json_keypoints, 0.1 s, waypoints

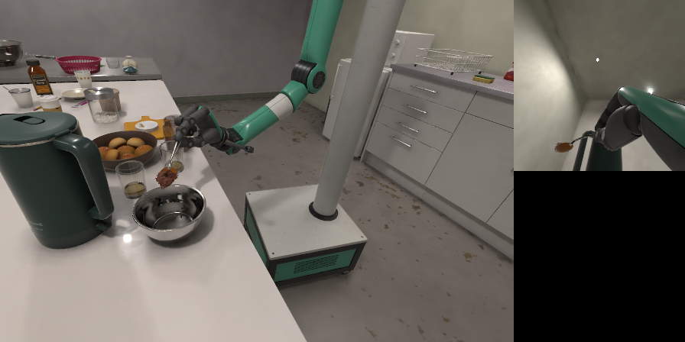R 566 300 916, 64 76 -8, 17 -4 98, 0, tips 21 52 152, 25 68 154, 9 56 79. Camera 552 848 1185, -26 -79 -55, -96 27 8
{"arm": {"points": [488.4, 208.9, 925.6, 564.0, 300.6, 906.5, 567.4, 299.8, 926.1], "thumb": [21.3, 52.1, 152.3], "index": [24.7, 67.7, 154.1], "middle": [8.5, 55.9, 78.8]}}

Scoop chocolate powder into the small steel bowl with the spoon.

{"arm": {"points": [490.3, 213.4, 912.9, 565.8, 305.2, 893.6, 569.3, 304.3, 913.7], "thumb": [28.0, 77.2, 141.3], "index": [29.3, 42.4, 142.5], "middle": [8.5, 55.9, 78.7]}}
